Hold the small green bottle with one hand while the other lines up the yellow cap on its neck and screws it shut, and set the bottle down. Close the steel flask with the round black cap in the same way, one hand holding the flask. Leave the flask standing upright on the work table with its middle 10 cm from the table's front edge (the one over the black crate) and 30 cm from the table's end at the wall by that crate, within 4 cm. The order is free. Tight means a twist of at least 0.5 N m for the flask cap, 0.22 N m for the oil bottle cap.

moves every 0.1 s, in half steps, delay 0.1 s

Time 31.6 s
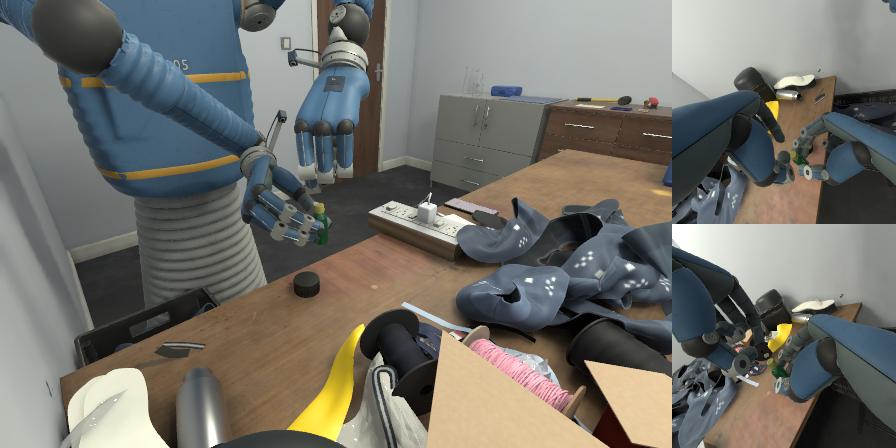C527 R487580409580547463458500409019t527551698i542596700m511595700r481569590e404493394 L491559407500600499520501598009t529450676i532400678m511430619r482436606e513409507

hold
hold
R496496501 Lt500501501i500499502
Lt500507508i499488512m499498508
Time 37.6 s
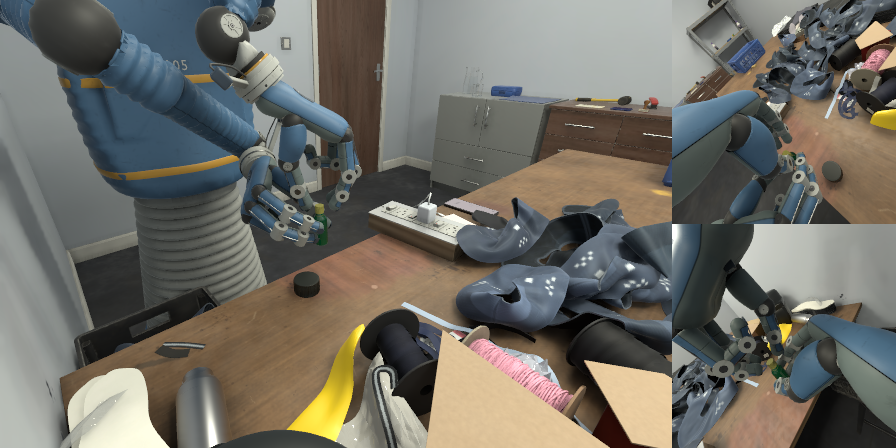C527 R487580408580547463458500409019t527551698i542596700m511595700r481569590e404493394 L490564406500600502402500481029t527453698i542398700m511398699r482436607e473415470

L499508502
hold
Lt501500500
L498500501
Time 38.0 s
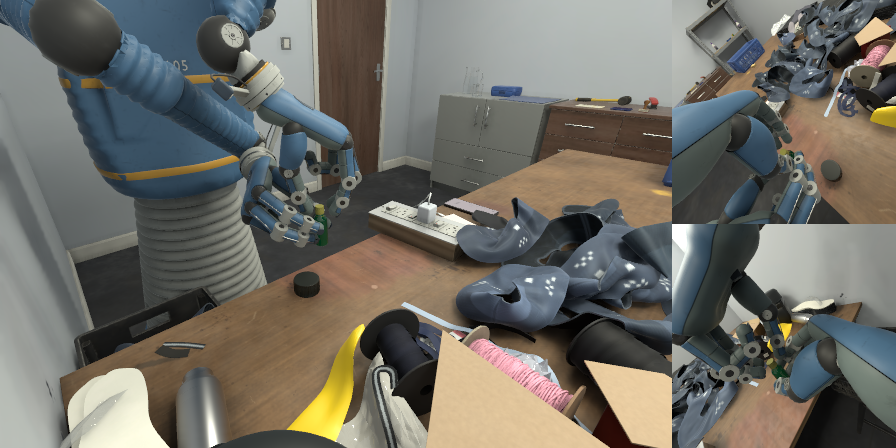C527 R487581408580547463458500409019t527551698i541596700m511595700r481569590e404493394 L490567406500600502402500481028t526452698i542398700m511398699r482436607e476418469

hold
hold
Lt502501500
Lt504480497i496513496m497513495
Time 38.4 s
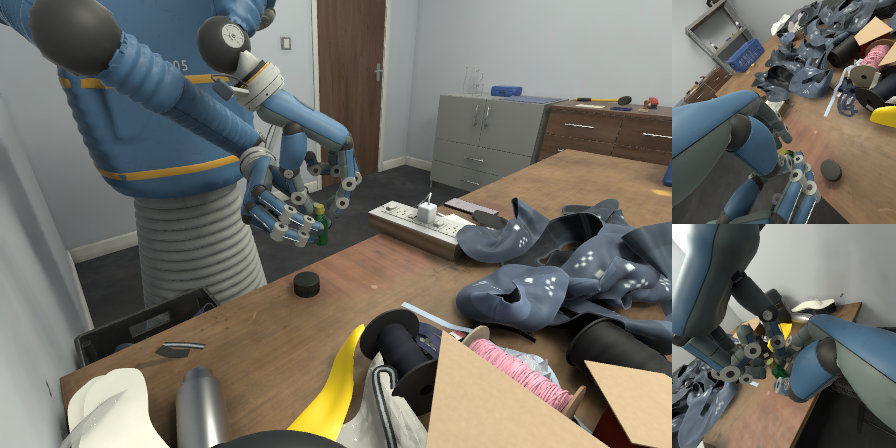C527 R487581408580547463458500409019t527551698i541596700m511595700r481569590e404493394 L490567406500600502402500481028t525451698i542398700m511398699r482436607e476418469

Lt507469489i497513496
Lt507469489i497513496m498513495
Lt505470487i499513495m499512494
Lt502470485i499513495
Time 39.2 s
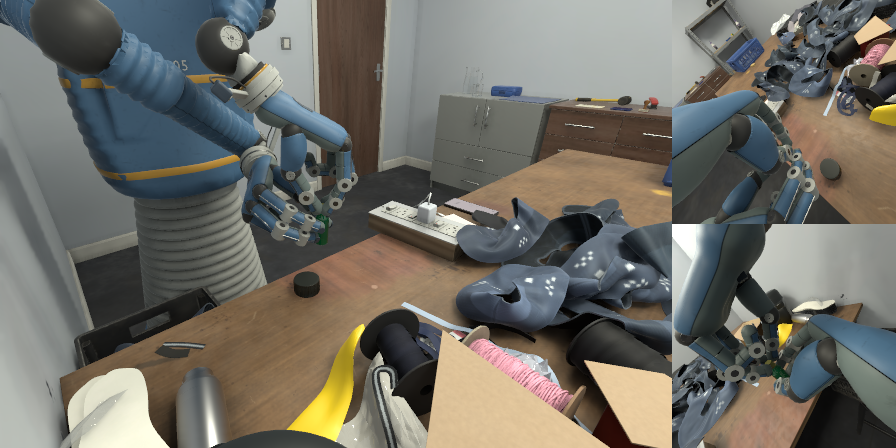C527 R488580408580548463458500409019t527550698i542596700m511595699r481569590e404493394 L489568406500600502402500481000t534430692i539412696m506407695r482436607e475419469

hold
hold
L501494504499516498500
L501494504498530499500
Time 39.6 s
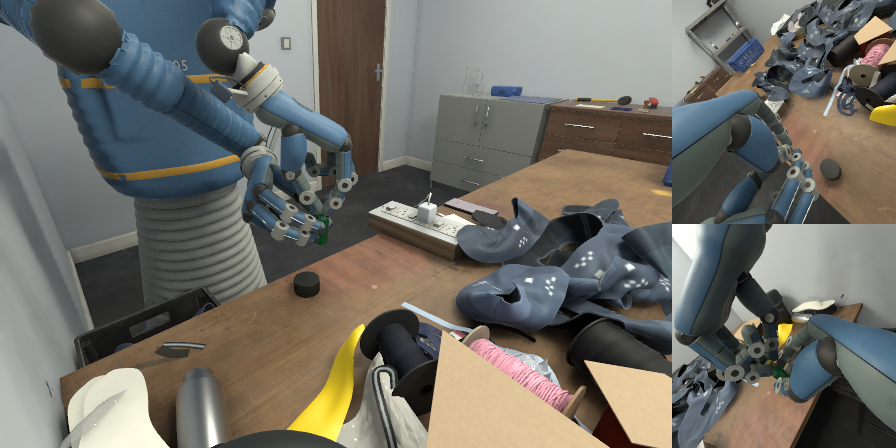C527 R488580408580548463458500409019t527550698i542595700m511595699r481569590e404493394 L490568406500600502402500481000t534430692i538412696m505407695r482436607e475419469

L499492504498542499500
L500492506498546499500
L500492506499546498500
L500494506499546498500
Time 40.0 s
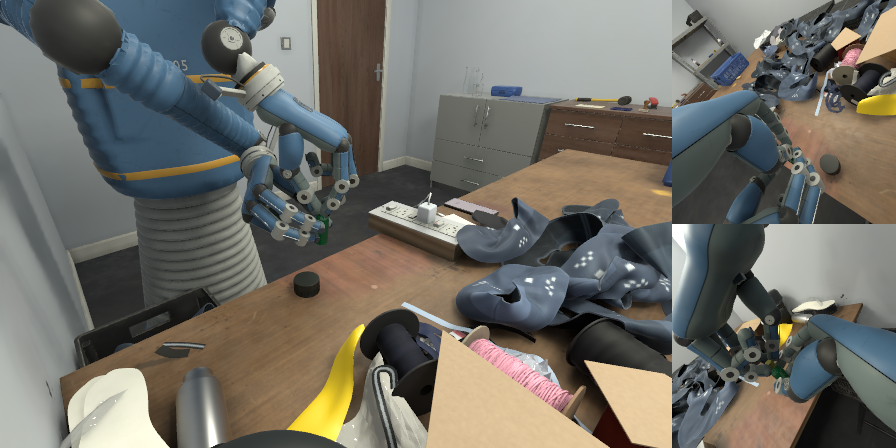C527 R488580408580548463458500409019t527550698i542596700m511595699r481569590e404493394 L489568406501600501400501502000t535430692i538411696m505408695r482436607e475414471

L499494504498546499500
L499494504498546499500
L500492506498546499500
L502492506498546499500
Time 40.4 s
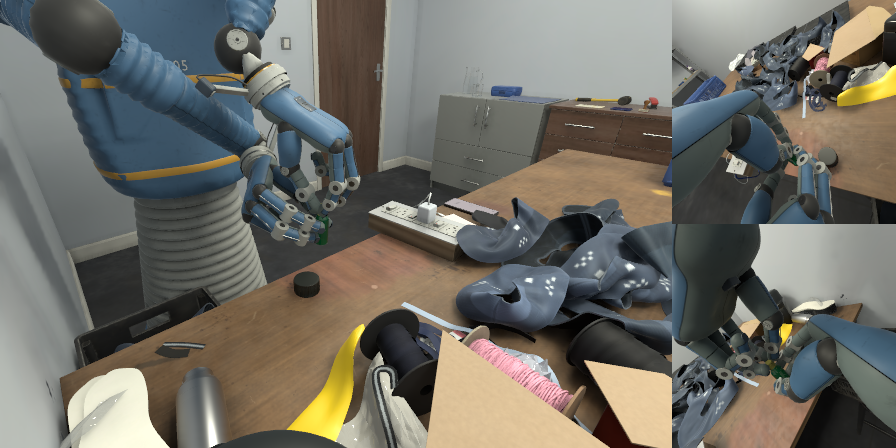C527 R487580408580548463458500409019t527550698i542596700m511595699r481569590e404493394 L489568407502600500404502530000t537427691i538411696m506409694r482436607e477410474

L502492506498546499500
L500494506498546499500
L502494506498544499500
L502494506498544501500
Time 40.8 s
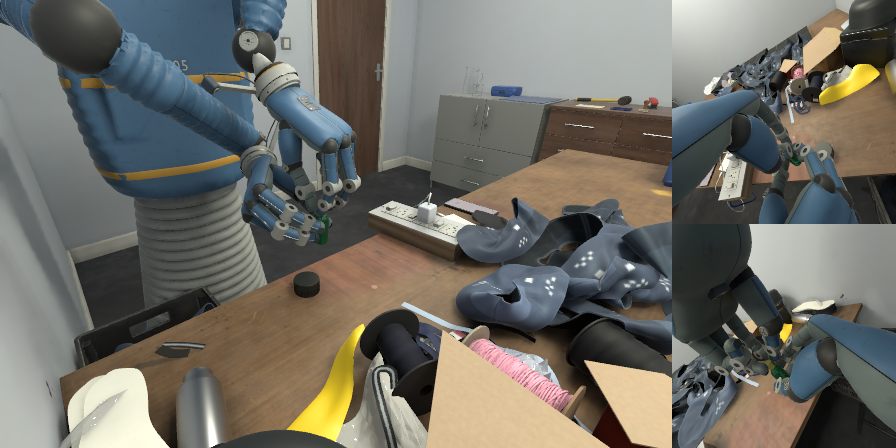C527 R487580408580548463458500409019t527550698i542596700m511594699r481569590e404493394 L489568407503600499417503555000t537427691i538410696m506409694r482436607e480407479

L502494506498544501500
L502494508500544500500
L502494506498530499500
hold
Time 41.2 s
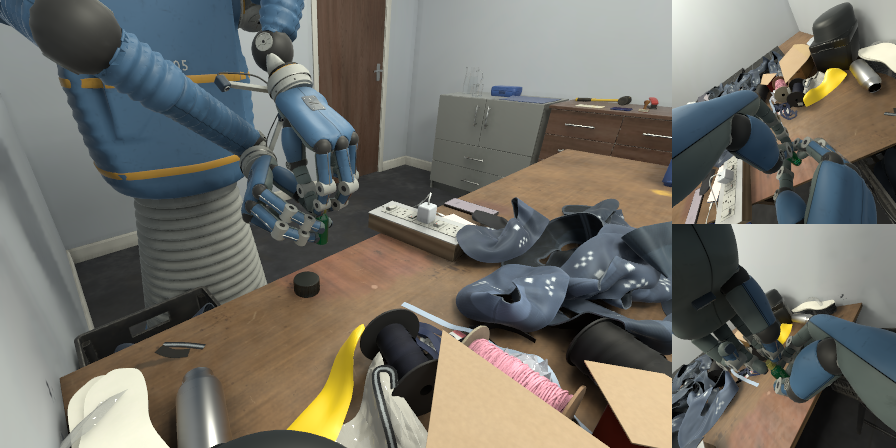C527 R487580408580548463458500409019t527550698i542596700m511594699r481569590e404493394 L489568408503600498434504575000t537426690i538410696m506409695r482436607e488406484

L501494502498504501500
hold
hold
hold
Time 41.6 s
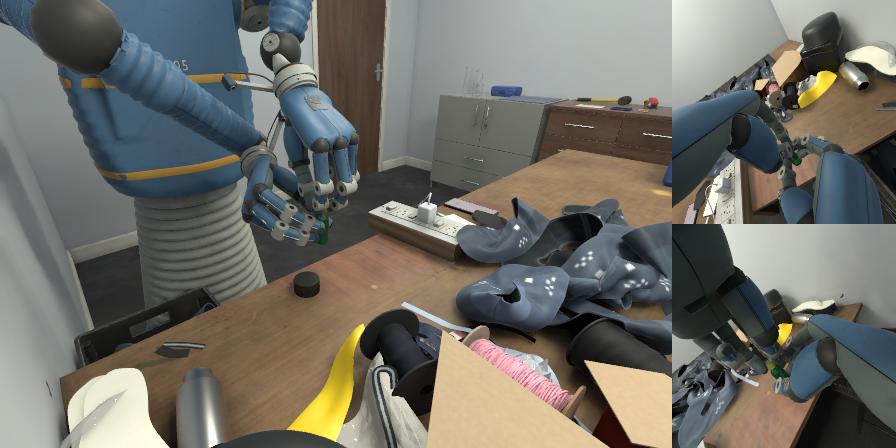C527 R487580409580548463458500409019t527550698i542596700m511594699r481569590e404493394 L489568408502600497440504580000t537426690i538410697m506409695r482436607e492407486

hold
hold
hold
hold
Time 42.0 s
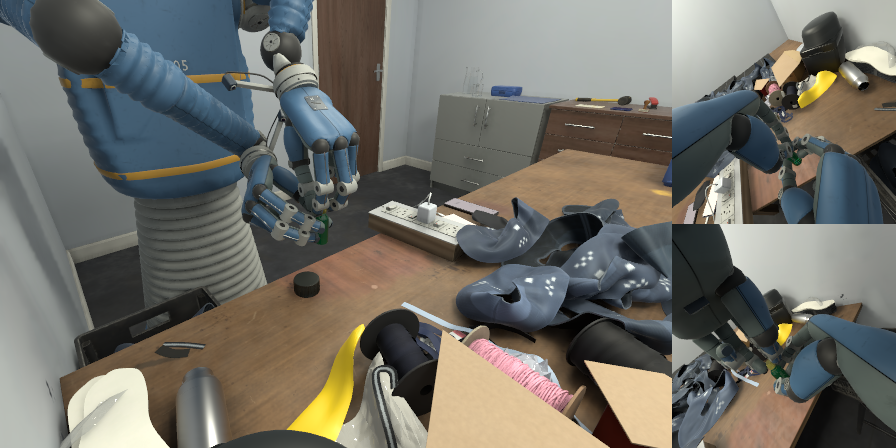C527 R488580409580548463458500409019t527550698i542596700m511594699r481569590e404493394 L489568408502600497440504580000t537426690i538410697m506409695r482436607e492407486

hold
L501494502499514498500
L501494504499528498500
L503494503499538498500
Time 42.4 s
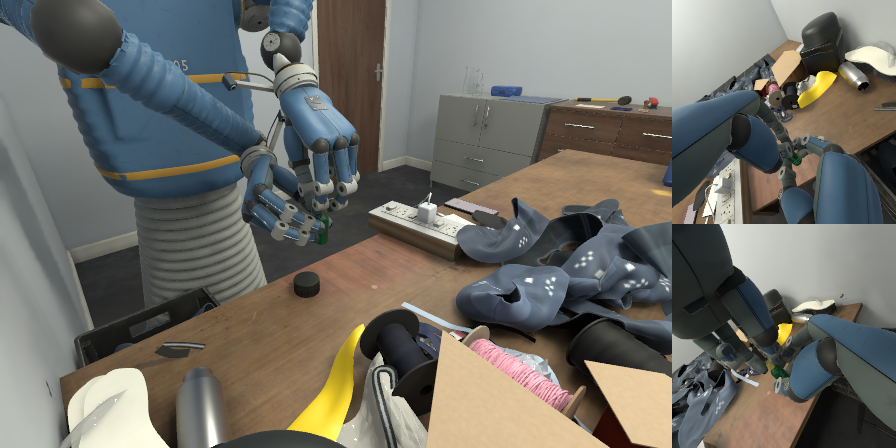C527 R487580409580548463458500409019t527550698i542596700m511594699r481569590e404493394 L489568408502600497441504581000t538426690i538410697m506409695r482436607e492407487

L504496505499540498500
L504496505498540499500
L503496503498540499500
L503494503498540501500
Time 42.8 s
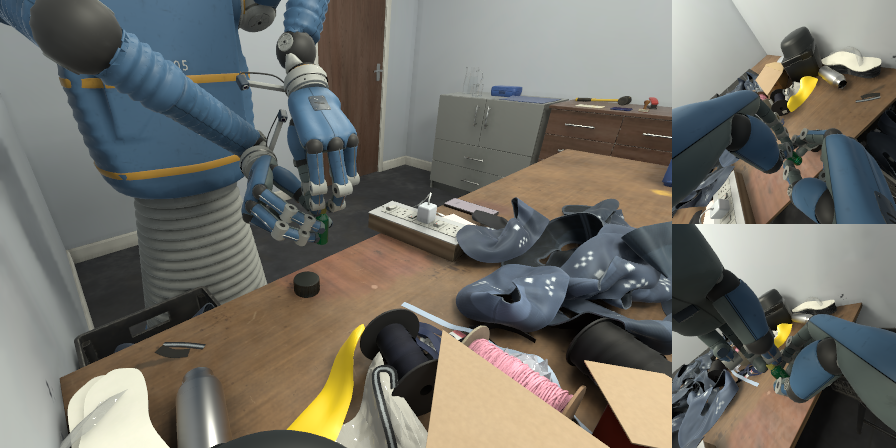C527 R488580409580548463458500409019t527550698i542596700m511594699r481569590e404493394 L489568409503600496461505592000t538426690i538410697m506409695r482436607e500408492

L503494503498538501500
L503494503498526501500
hold
hold
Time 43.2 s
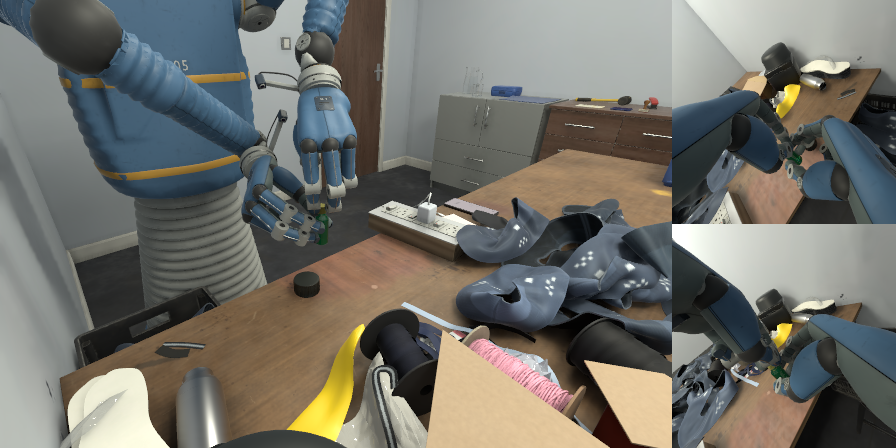C527 R488580409580548463458500409019t527550698i542596700m511594699r481569590e404493394 L489568409502600495484506598000t538425690i538409697m506409695r482436607e509411500

hold
L500494500499512498500
L502496501499522498500
L502496501499532498500
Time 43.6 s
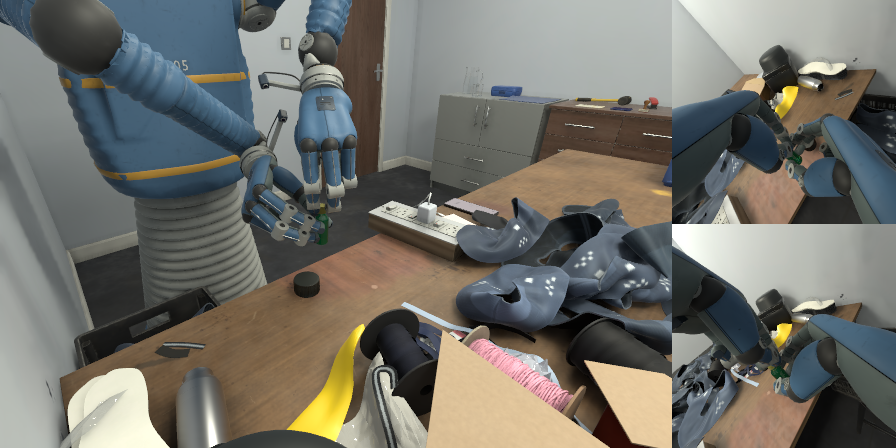C527 R487580408580548463458500409019t527550698i542596700m511594699r481569590e404493394 L489568409502600494488506599000t538425690i538409697m506409695r482436607e511412501

L503496503498534501500
L502494501498534501500
Rm499488495 L503494503498534501500
L502496501498534499500
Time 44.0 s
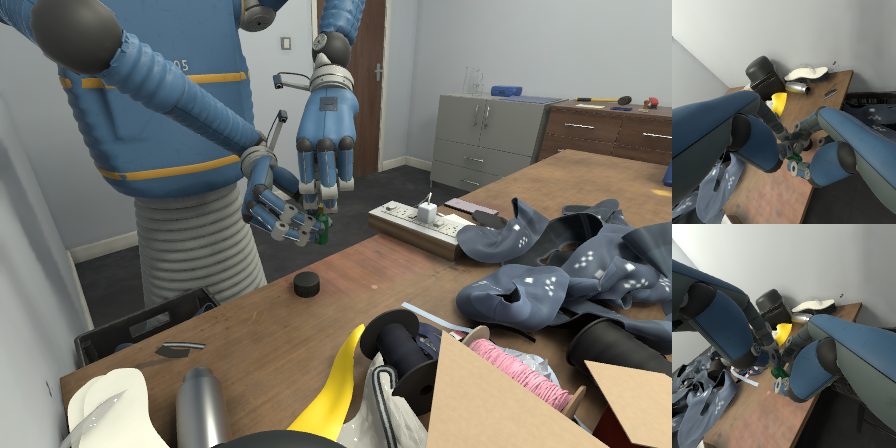C527 R487580409580548463458500409019t528550698i542596700m511594699r481569590e404493394 L490568410501600494508506600000t539423689i538409697m506410694r482436607e518416507

L502496501498532499500
L502496501498524499500
hold
hold
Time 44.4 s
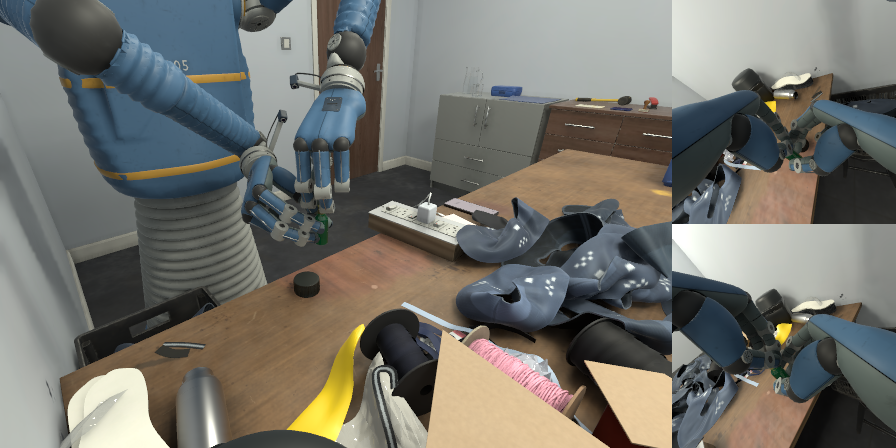C527 R487580409580548463458500409019t528550698i541596700m511594699r481569590e404493394 L490568410501600493525507597000t540422688i539408697m506412694r482436607e523420512

hold
Lt494489494i499508497m501506497
Lt498498498i500502500m500502499
Lt500503500i500498501m500499500
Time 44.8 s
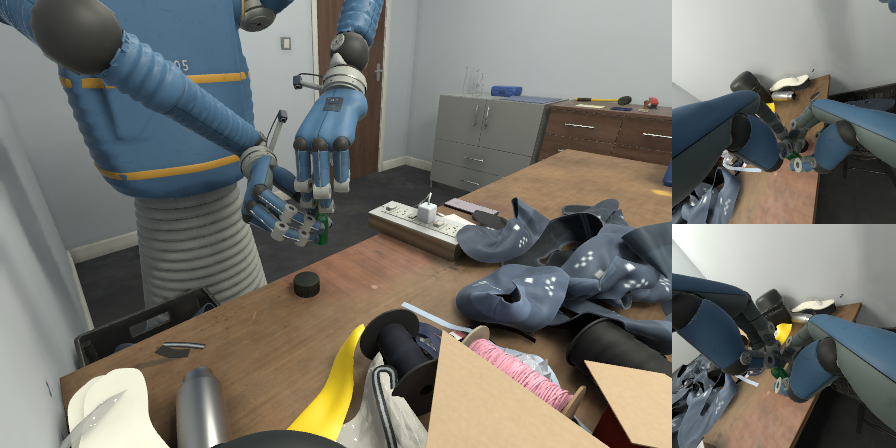C527 R487580409580548463458500409019t527550698i541596700m511594699r481569590e404493394 L490568410500600492526508596000t541421688i539408697m506412694r482436607e523420512

Lt499506500i500496501m500498500
Lt499506499i500495500m500496500
Lt498507499i499494500m499495500
Lt491523506i501489501m501486503
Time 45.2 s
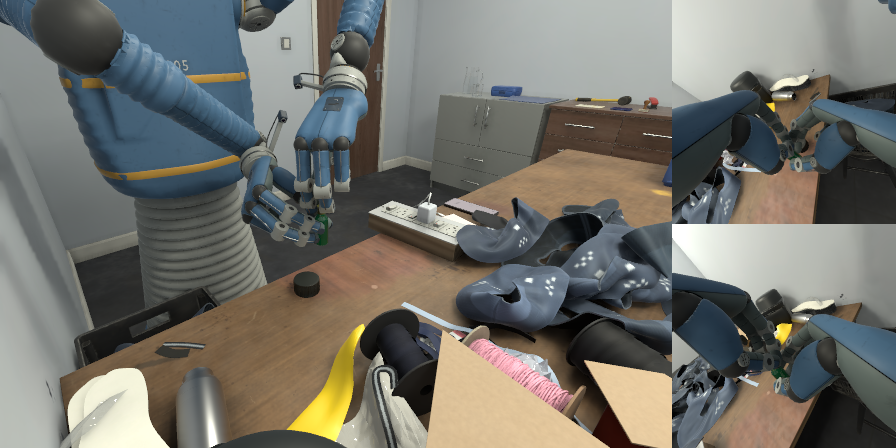C527 R487581408580547463458500409019t527550698i541596700m511594699r481569590e404493394 L490568410500600492526508596000t541427687i539402698m505409694r482436607e523420512

Lt487528509i502488502m503484505
Lt485526509i503494502m503490505
Lt492513505i502497501m504497502
Lt497504502i502498501m503501501
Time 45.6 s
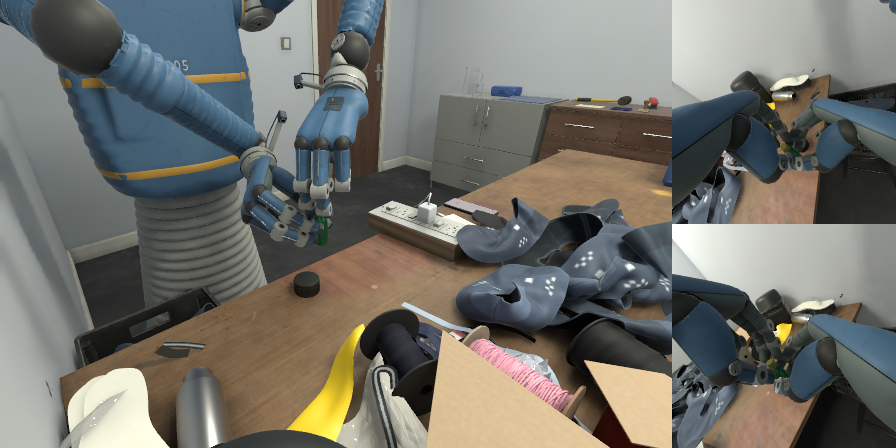C527 R487581408580547463458500409019t527550698i541596700m511594700r481569590e404493394 L491568410500600492526508596033t529453695i540394699m508394699r482436607e523420512

Li502497500
Lm501500500
hold
Lt500499501
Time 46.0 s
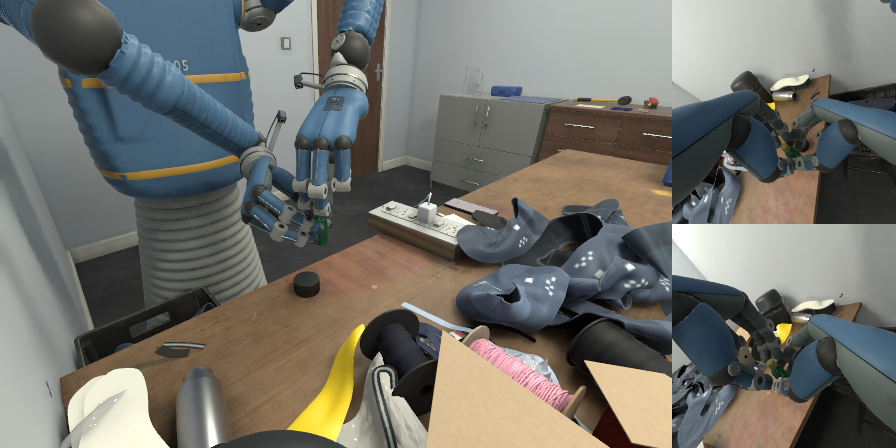C527 R487581408580547463458500409019t527550698i541596700m511594700r481569590e404493394 L491568410500600492525508596037t526457697i542394699m511395699r482436607e523420512

hold
Li501496501
L494492502t500496500i500503501m500504501
L494484502t500496500
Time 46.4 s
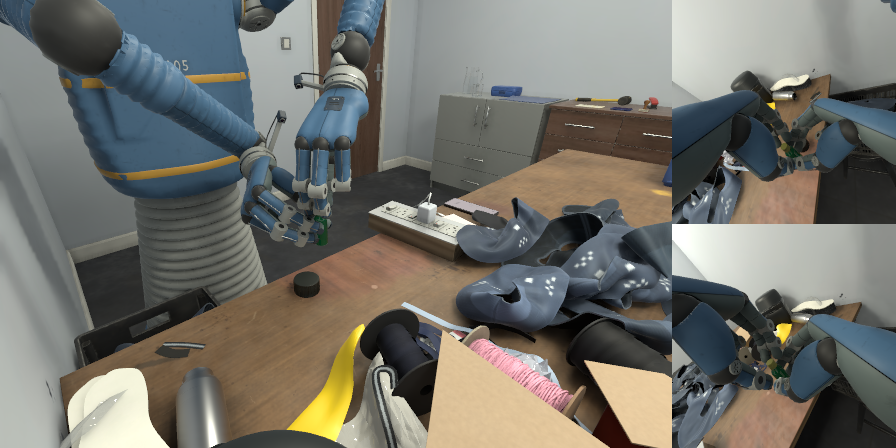C527 R487581408580547463458500409019t527550698i541596700m511594700r481569590e404493394 L491568410500600492525508596036t526456698i542394699m511394699r482436607e523420512

L494478493506500500500t500499500i499500500m501500500
L493478477516500499500t500493499i499503499m500503499r500500498
L491480469521480500500t500499500i500502500m500501500r500500499
L490486474515444500500m500501500r500499500
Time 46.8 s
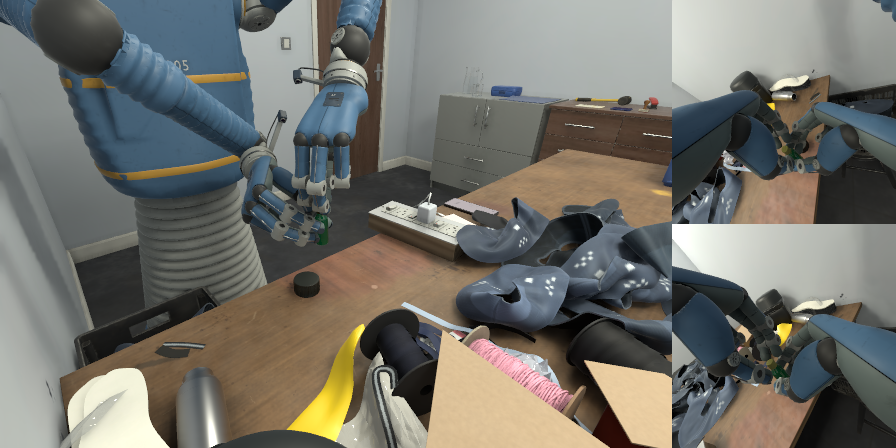C527 R487580409580547463458500409019t527550698i541596700m511594700r481569590e404493394 L490566409500600495526505597031t526453698i541396700m511397699r482436606e520417510

L493492490508412498500r500500501e357426399
L496494501501400496500e345436398
L502494506500400494500
L504496505500410494500e322466399
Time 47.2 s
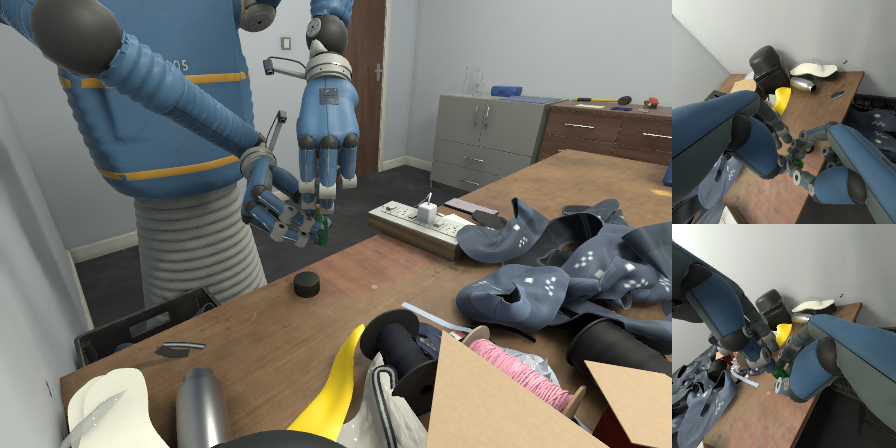C527 R487581408580547463458500409019t527550698i541596700m511594700r481569590e404493394 L489564406498600502484498599028t526452698i542398700m511398700r482435607e498404495

L501498502502418493500e315480405
L498498501502424493500
L496496501503430495500
L498494501503438495500e341514439
